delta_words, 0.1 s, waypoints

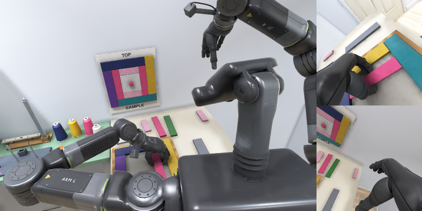R 162 227 619, 1 100 0, -3 0 100, 96, tips 15 -12 123, 21 106 124, 4 106 125, -13 107 122, -28 104 102. L -45 619 514, 0 100 0, -98 0 -22, 30, tips 15 -24 124, 23 -69 125, 7 -69 125, -10 -42 56, -22 -42 51. Base. Camera 640, -4 55 84, 100 7 0

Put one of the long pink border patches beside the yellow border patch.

R right 0 tipaway 0 L right 0 tipright 1 close 3t500501500i500501500m500501500r500500500l501501501 B499500500
